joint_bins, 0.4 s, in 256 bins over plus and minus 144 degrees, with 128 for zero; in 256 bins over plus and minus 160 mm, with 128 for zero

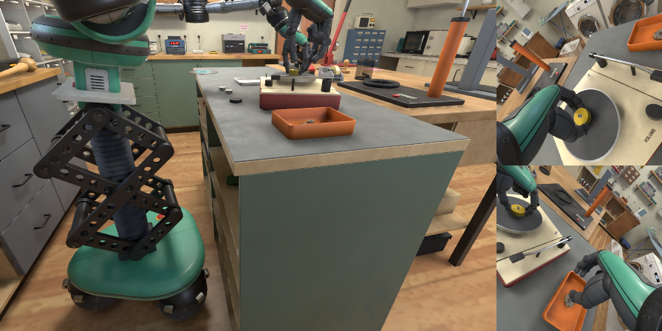R joints 126 98 -100 124 78 -73 31, 444 -386 1015, -1 1 -100, 100 -6 -1, 35, tips 15 22 124, 24 72 126, 6 72 126, -10 40 66, -22 39 59. L joints 101 4 -89 67 80 -57 19, 582 -152 955, 0 1 -100, -68 73 1, 28, tips 14 -24 124, 24 -68 125, 6 -68 125, -10 -43 56, -22 -42 51. Torso joints 215. Base. Camera 72 -900 1057, 37 80 -47, 91 -41 1

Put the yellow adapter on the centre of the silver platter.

128 128 128 128 128 128 129 92 128 128 128 128 128 128 128 128 128 128 128 128 128 128 128 128 128 128 128 128 128 128 36 128 132 129 128 126 129 128 126 129 128 128 128 128 128 128 128 128 128 128
